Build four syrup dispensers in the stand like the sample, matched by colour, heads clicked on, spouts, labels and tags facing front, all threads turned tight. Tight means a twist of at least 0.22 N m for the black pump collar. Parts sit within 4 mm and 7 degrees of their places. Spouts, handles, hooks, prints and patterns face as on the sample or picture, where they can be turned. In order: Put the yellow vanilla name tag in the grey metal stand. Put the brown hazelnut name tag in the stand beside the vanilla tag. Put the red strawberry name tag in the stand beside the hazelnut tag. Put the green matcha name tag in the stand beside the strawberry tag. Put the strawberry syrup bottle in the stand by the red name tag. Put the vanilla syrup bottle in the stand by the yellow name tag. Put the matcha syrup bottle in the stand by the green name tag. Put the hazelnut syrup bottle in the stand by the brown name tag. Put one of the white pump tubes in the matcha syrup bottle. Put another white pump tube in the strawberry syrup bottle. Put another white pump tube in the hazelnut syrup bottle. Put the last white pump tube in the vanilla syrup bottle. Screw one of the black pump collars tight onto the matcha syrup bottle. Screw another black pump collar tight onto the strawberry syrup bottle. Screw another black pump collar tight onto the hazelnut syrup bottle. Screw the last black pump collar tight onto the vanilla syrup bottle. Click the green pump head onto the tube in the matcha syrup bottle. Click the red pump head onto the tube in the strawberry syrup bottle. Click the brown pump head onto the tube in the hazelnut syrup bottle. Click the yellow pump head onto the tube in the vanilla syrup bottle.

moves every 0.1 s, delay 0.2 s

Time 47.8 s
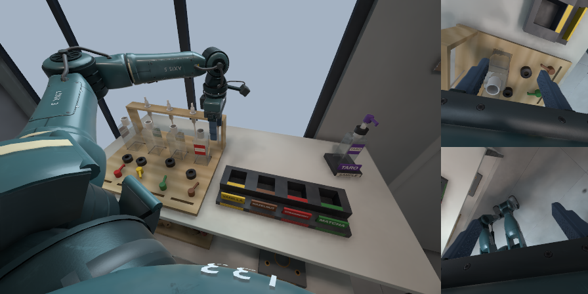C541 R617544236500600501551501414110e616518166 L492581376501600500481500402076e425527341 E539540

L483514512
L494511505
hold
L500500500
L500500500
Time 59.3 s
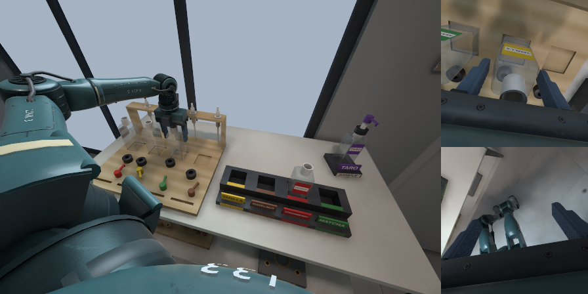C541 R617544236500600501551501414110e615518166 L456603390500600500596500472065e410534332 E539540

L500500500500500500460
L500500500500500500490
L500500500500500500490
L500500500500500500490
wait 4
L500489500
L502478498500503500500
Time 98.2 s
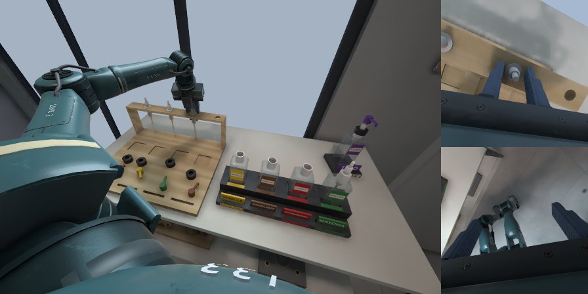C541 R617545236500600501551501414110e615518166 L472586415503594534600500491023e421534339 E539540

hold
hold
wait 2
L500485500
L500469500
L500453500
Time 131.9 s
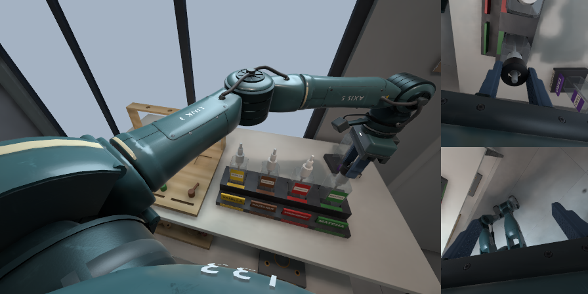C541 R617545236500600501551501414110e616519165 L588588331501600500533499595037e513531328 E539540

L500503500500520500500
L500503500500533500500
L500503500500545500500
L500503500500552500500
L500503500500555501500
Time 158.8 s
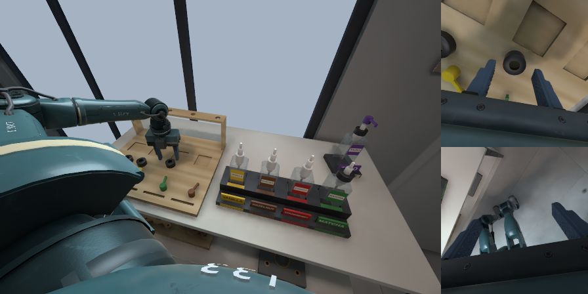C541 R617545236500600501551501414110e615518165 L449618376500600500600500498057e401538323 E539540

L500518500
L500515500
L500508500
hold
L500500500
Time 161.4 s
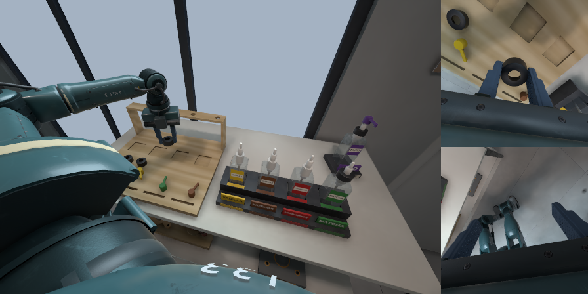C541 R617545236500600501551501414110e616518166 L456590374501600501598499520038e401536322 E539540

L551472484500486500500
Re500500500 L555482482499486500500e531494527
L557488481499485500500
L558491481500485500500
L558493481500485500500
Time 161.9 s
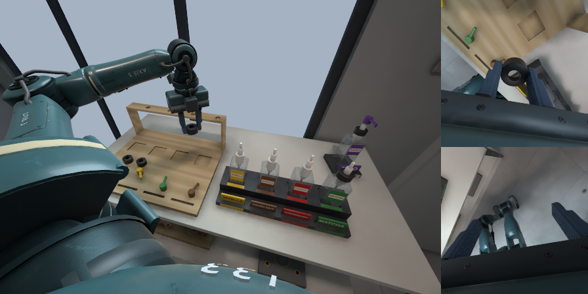C541 R617545236500600501551501414110e616518166 L484575364500600500589500546038e416534336 E539540

L558494481500485499500
L558494481500486499500
L558494481500486499500e552492515
L558493481500485499500e555490511
L558493481500485500500e554489506
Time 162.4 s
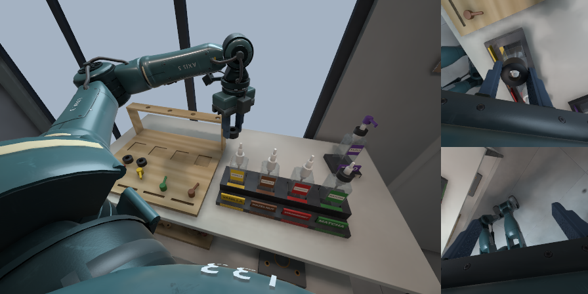C541 R617545236500600501551501414110e616519165 L516572354500600500573500568038e442531347 E539540

L558494481500485500500
L558495481500486499500
L557497481500486499500
L555501482500488499500
L551506483500491500500
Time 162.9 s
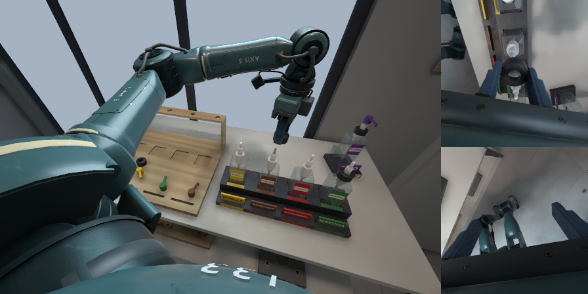C541 R617545236500600501551501414110e616518166 L551568342500600500549500587038e474526347 E539540

L535513488500495500500
L519516494501498499500
L507511499
hold
hold
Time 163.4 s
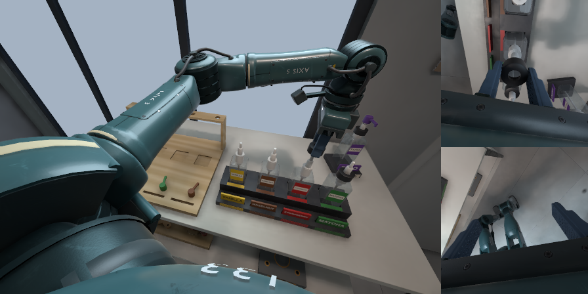C541 R617545236500600501551501414110e616518166 L565574337501600500543499590038e490528343 E539540

hold
L499513501
L499526501
L499528500499500500500
L500523500
L500520500
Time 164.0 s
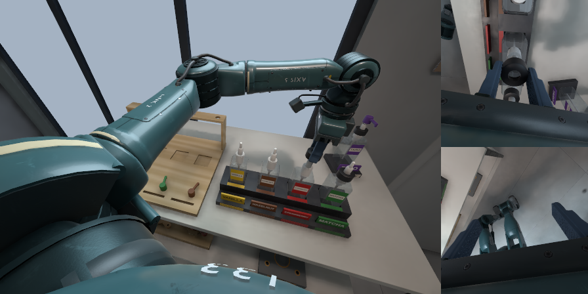C541 R617545236500600501551501414110e615518166 L564581338501600500544500590038e489532343 E539540

L500516500500502500500
L500509500500510500500
L500503501500520500500
L500502501500533500500
L500502501500544500500
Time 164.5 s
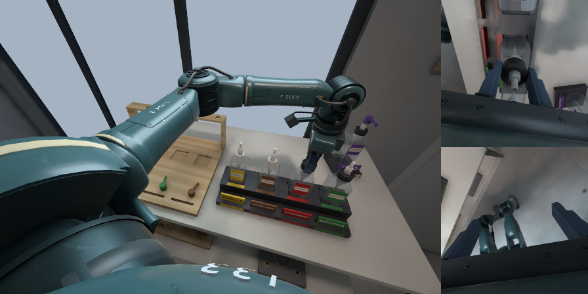C541 R617545236500600501551501414110e616518166 L565589338501600500553500585038e489535344 E539540

L500502500500551500500
L500502500500555500500
L500502500500556500500
L499502500500556500500
L499502500500556500500
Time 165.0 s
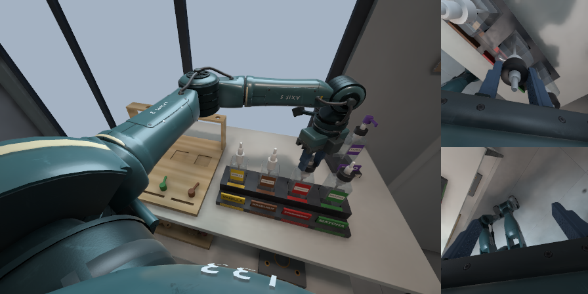C541 R617545236500600501551501414110e616518166 L565589338500600500599500513038e489536344 E539540

L500502501500556500500
L500502501500556500500
L499502500500556500500
L499502500500557500500
L500502500500556500500
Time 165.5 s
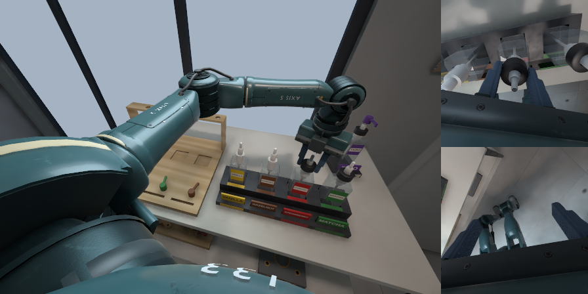C541 R617545236500600501551501414110e616518166 L565589338500600500560500420038e489536344 E539540

L500502500500556500500
L499502500500556500500
L499502500500556500500
L500502501500556500500
L500502501500556501500
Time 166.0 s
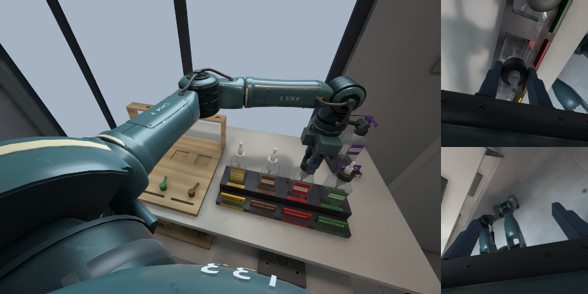C541 R617545236500600501551501414110e615518166 L564589338501600500461500408038e489536344 E539540

L500502500500556500500
L499502500500556500500
L500502501500556500500
L500502501500556500500e499497500
L500502501500557500500
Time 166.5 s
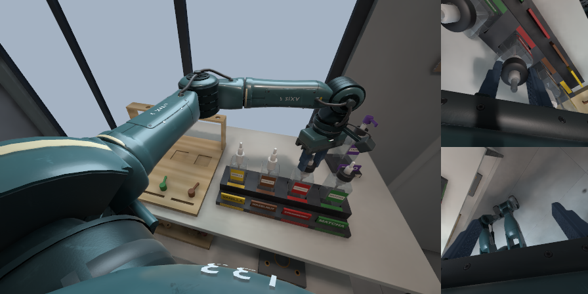C541 R617545236500600501551501414110e616518166 L564589338501600500401501489038e489536344 E539540

L500502501500556500500
L500501500500555500500
L500501500500553500500
L500501500500548500500
L500501500500536500500
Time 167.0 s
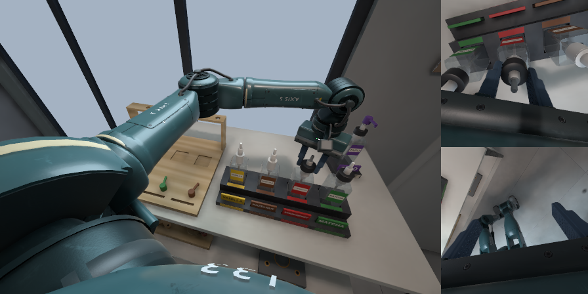C541 R617545236500600501551501414110e616519166 L564590338501600500441500580038e489536344 E539540

L500501500500524500500
L500501500500512500500
hold
hold
L500501500500500500510
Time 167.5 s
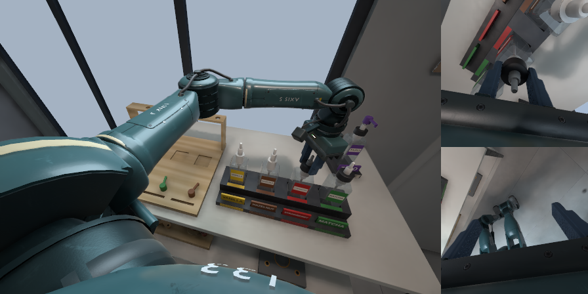C541 R617545236500600501551501414110e616519166 L564590338501600500486500599038e489536344 E539540

hold
hold
hold
L500500500500498500500
L500500501500490500500
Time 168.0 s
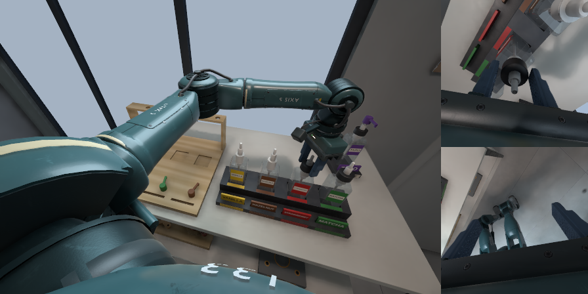C541 R617545236500600501551501414110e615519166 L564590338501600500486500599048e489536344 E539540

L500500501500479500500
L500500500500465500500
L500500500500453500500
L500499500500447500500
L500499500500444500500
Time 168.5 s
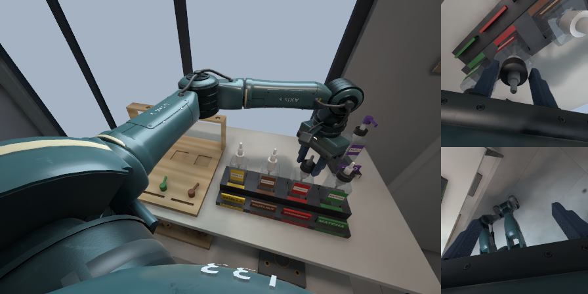C541 R617545236500600501551501414110e615519165 L564590338501600500447500585048e489537344 E539540

L500500500500443500500
L500500500500442500500
L500500500500442500500
L500500500500443500500
L500500500500443500500
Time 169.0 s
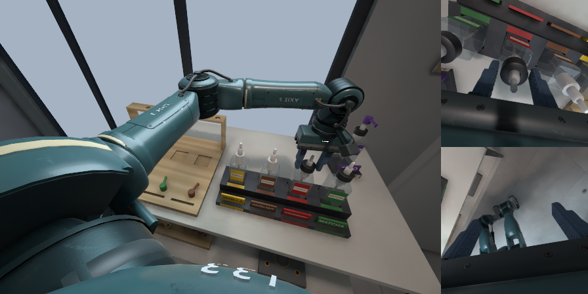C541 R617545236500600501551501414110e615519165 L564590338500600500401500484048e489537344 E539540

Re500500501 L500500500500443500500e501496500
L500500500500442500500
L500499500500443500500
L500500500500443500500
L500500500500443500500
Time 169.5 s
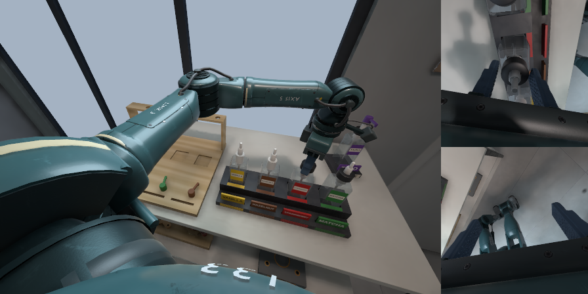C541 R617545236500600501551501414110e615518166 L564589338500600500468500405048e489536344 E539540

L500500500500443500500
L500500500500442500500
L500500500500442500500
L500500500500444500500
L500500500500446500500
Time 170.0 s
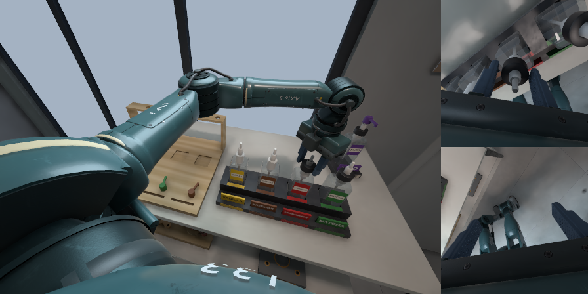C541 R617545236500600501551501414110e615518166 L564589338500600500562500421048e489536344 E539540

L500500500500451500500
L500500500500462500500
L500500500500475501460
L500500500500487501460
L500500500500496500460
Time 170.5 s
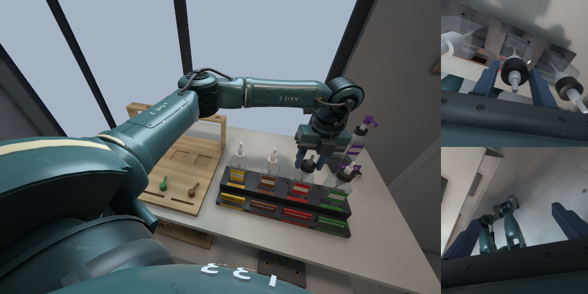C541 R617545236500600501551501414110e615518166 L564589338501600500600499496048e489536343 E539540

L500500500500500500462
L500500500500502500500
L500500500500510500500
L500500500500521500500
L500500500500535500500
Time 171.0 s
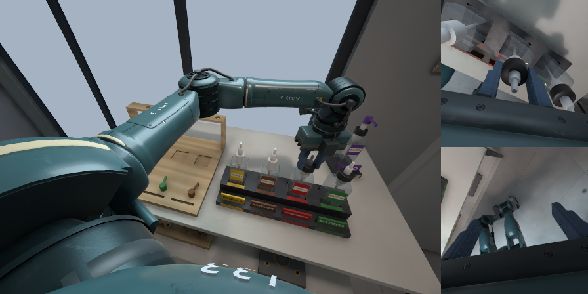C541 R617545236500600501551501414110e615518166 L564589338500600500600500500037e489536343 E539540

L500500500500547500500
L500500500500553500500
L500500500500556500500
L500500500499557500500
L500500500499557500500
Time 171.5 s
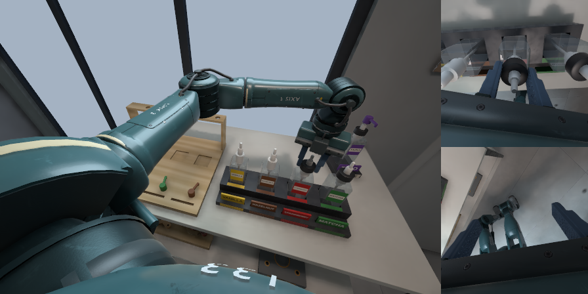C541 R617545236500600501551501414110e615518166 L564589338500600500563500422037e489536343 E539540

L499500499500557500500
L499501499500557500500
L500501500500557500500
L500500500500557501500
L500501500500557501500
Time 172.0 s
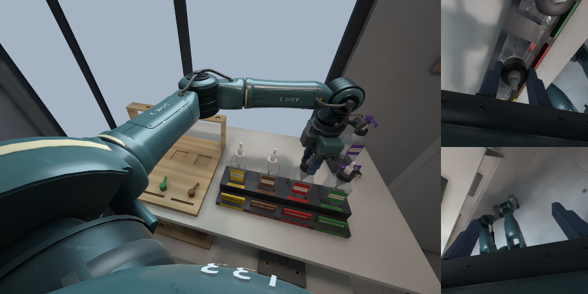C541 R617545236500600501551501414110e615518166 L564590338501600500471501404037e489537344 E539540

L499501501500557501500
L499501501500557500500
L499501501500557501500
L500501501500557501500
L500501501500557501500
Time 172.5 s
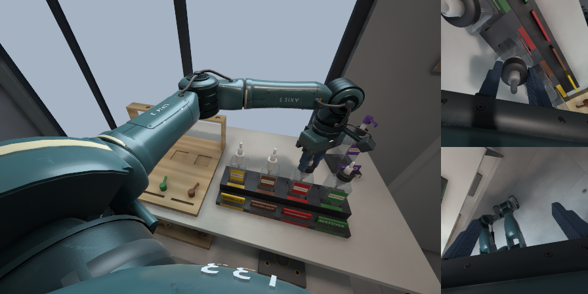C541 R617545236500600501551501414110e615518166 L564590338501600500402501481037e489537344 E539540

L500501500500557500500
L500501500501556500500
L500501500501554500500
L500501501500550500500
L500501501500538500500
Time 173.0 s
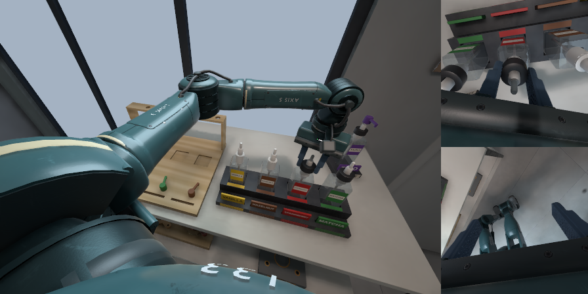C541 R617545236500600501551501414110e616518166 L564590338501600500444501583037e489537344 E539540

L500501501501524500500
L500501500501512500500
hold
hold
L500501501500500500511
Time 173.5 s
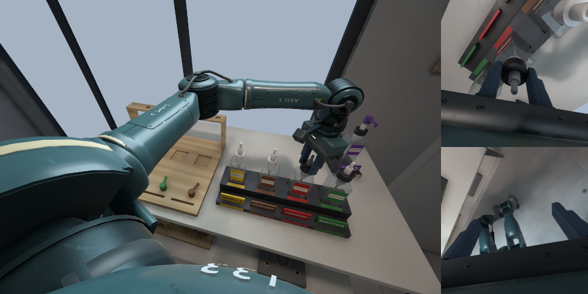C541 R617545236500600501551501414110e616518166 L564590338501600500482500598037e489537344 E539540

hold
hold
hold
L501499499501498500500e501496500
L501499500501490500500e500495499
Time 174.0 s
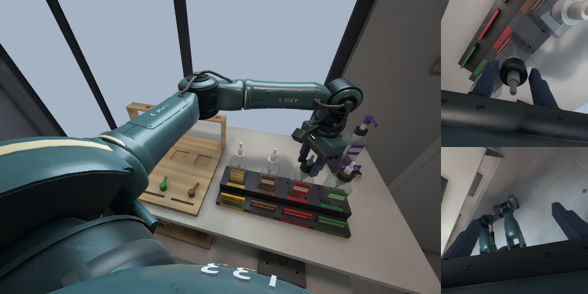C541 R617545236500600501551501414110e615518166 L564590338501600500482501598048e489537344 E539540

L500500500500479500500
L500500500499465500500
L500500500500454500500
L500500500500448500500
L500500499500445500500
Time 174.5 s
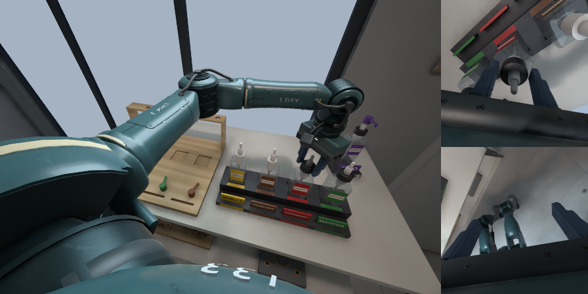C541 R617545236500600501551501414110e615518165 L564590338501600500444500583048e489536343 E539540

L500500500500443500500
L500500500500443500500
L500500500500443500500
L500500500500443500500
L500500500500443500500
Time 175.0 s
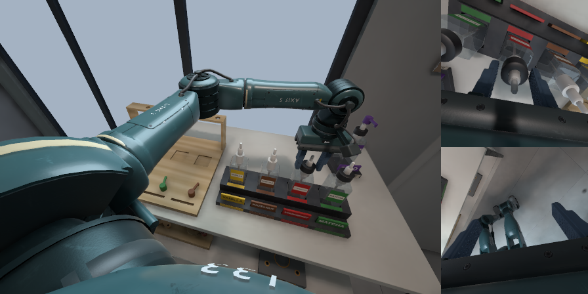C541 R617545236500600501551501414110e615518166 L564590338500600500400500492048e489537343 E539540

L500500500500443500500
L500500500500443500500
L500500500500443500500
L500500500500443500500
L500500500500444500500
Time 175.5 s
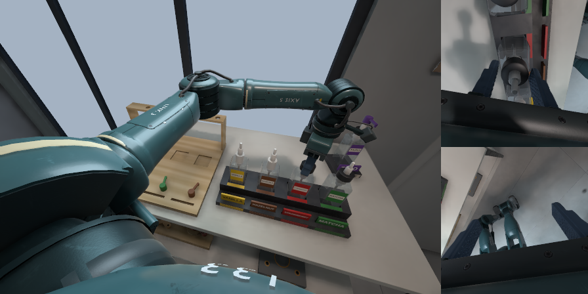C541 R617545236500600501551501414110e615518166 L564590338500600500460500408048e489537343 E539540

L500500500500443500500e500497501
L500500500500443500500
L500499500500443500500
L500500500500443501500
L500500500500446501500
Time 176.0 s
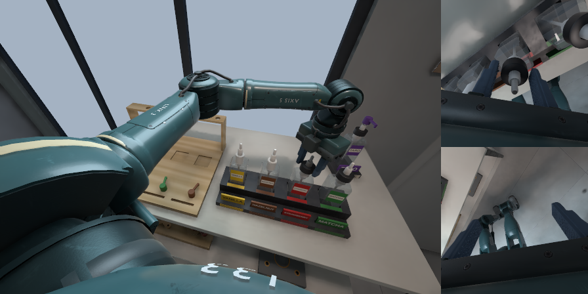C541 R617546236500600501551501414110e616519165 L564591338501600500562499421048e489537344 E539540

L500500500500451500500
L500500500500463500500
L500500500500476500460
L500500500500488500460
L500500500500496500460
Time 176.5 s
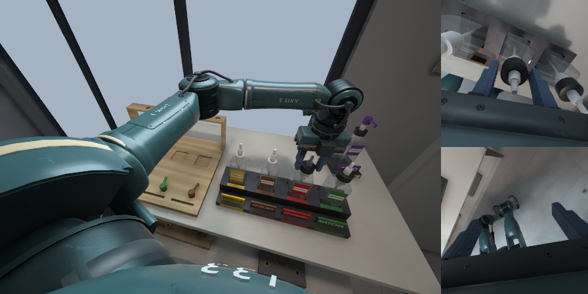C541 R617546236500600501551501414110e616519165 L564591338500600499600500500045e489537343 E539540

L500500500500499500462
L500500500500502500500
L500500500500511500500
L500500500500521500500
L500500500500535500500
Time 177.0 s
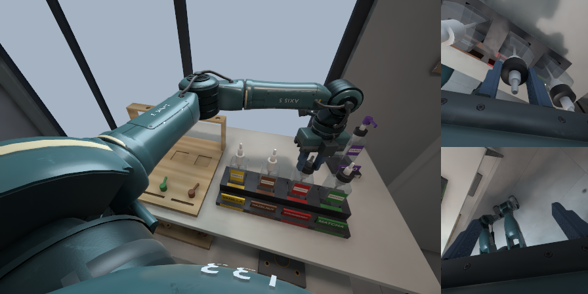C541 R617546236500600501551501414110e615519165 L564591338501600499600499497038e489537343 E539540

L500500500500546500500
L500500500500553500500
L500500500500556500500
L500500500500557500500
L499500500500557500500
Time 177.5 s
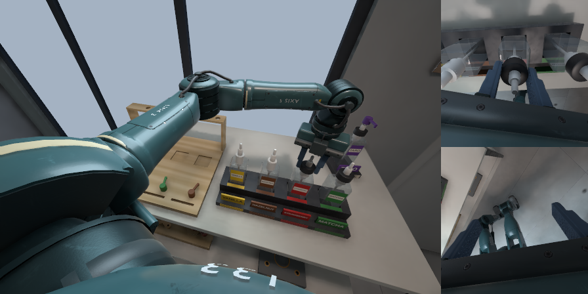C541 R617546236500600501551501414110e615519165 L564591338500600499562499422038e489537343 E539540

L499500500500557500500
L500500500500557500500
L500501500500557500500
L500501500500557500500
L500501501500557500500
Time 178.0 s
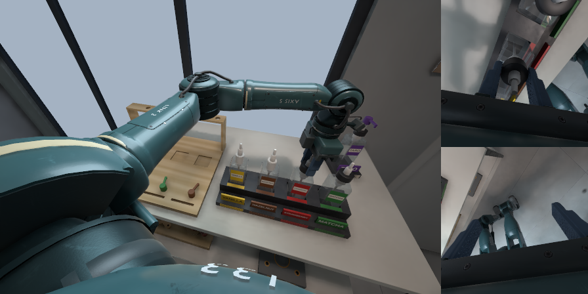C541 R617546236500600501551501414110e615519165 L564591338500600500470500404038e489537343 E539540

L500501501500557500500
L500501500500557500500
L500501500500557500500
L500501501500557500500
L500501501500557500500
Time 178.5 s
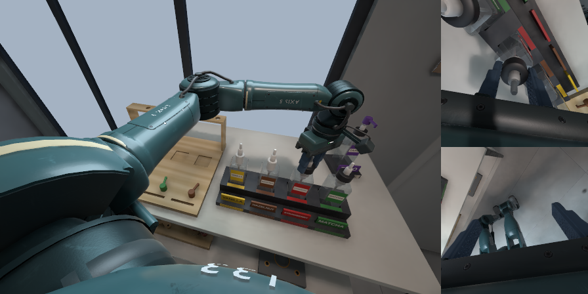C541 R617546236500600501551501414110e616519165 L564591338500600500402500481038e489537343 E539540

L500501500500557500500
L500501500500556500500
L500501500500554500500
L500501500500549500500
L500501500500538500500
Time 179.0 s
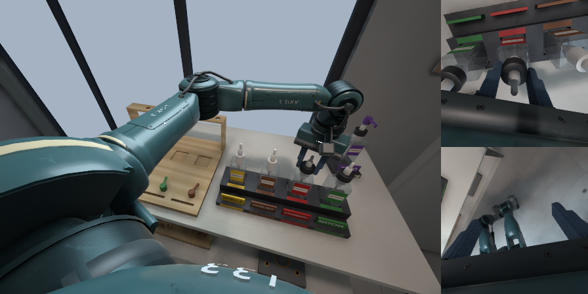C541 R617546236500600501551501414110e616519165 L564591338501600500436500577038e489537344 E539540

L500501500500525500500
L500501500500513501500
hold
hold
L500501500500499500510
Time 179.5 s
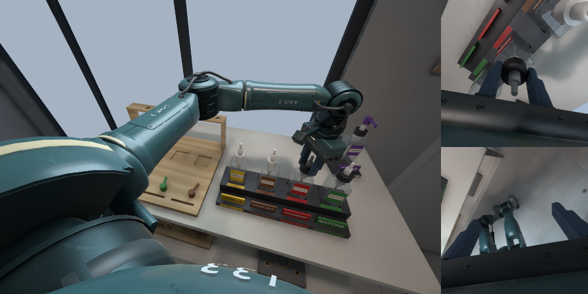C541 R617546236500600501551501414110e616519165 L564591338501600500482500598038e489537344 E539540

hold
hold
hold
L500499500500499500500
L500499500500490500500
